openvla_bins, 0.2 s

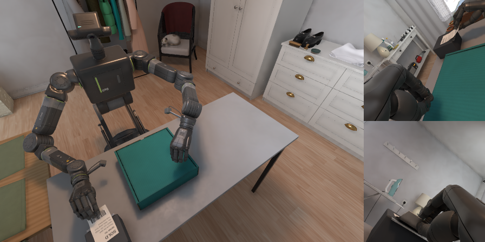R -311 335 635, 52 84 -18, 26 -35 -90, 0, tips 15 40 124, 21 51 125, 4 52 125, -11 49 121, -27 49 110. L -27 159 747, -9 88 47, 34 -42 84, 0, tips 13 -44 122, 22 -51 126, 4 -51 125, -13 -51 122, -28 -52 110. Base. Camera 782, -1 -71 -71

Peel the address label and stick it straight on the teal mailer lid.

127 126 127 128 128 128 0 128 128 128 128 128 128 128 128 128 128 128 128 128 128 128 128 128 128 128 128 128 0 128 128 128 128 128 128 128 128 128 128 128 128 128 128 128 128 128 128
